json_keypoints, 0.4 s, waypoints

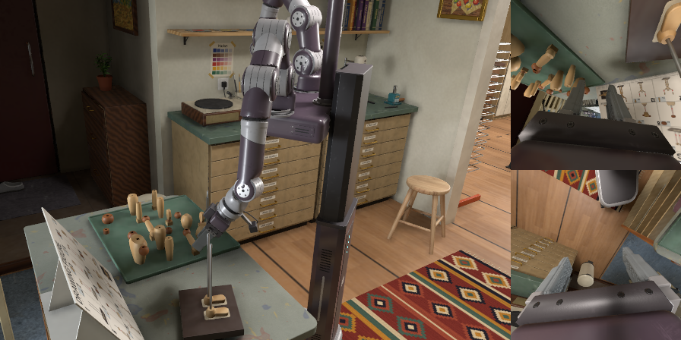R 305 -277 359, 0 0 -100, 0 100 0, 94. L 138 523 143, 57 14 -81, -23 97 0, 41. Base. Camera -376 1427 799, 34 -86 -39, -92 -38 4
{"right": {"points": [304.6, -276.5, 479.0, 304.9, -333.5, 359.0, 304.9, -219.5, 359.0]}, "left": {"points": [69.2, 506.6, 239.9, 131.2, 552.4, 143.1, 145.1, 493.5, 143.0]}, "base": [0.0, 0.0, 0.000]}

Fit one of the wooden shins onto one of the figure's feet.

{"right": {"points": [305.9, -276.8, 478.6, 306.1, -333.6, 358.5, 306.1, -219.6, 358.7]}, "left": {"points": [207.1, 493.4, 211.0, 282.0, 503.5, 113.0, 265.7, 445.2, 113.2]}}
